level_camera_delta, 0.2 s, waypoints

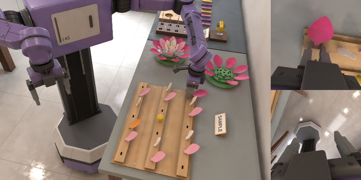R -274 606 588, 0 100 0, -86 0 -51, 94. L 254 811 807, -6 100 1, -24 0 -97, 23. Base. Camera 840, 1 70 71, 100 -1 0

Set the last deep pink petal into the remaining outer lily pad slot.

L500500500500500500484 B500500500
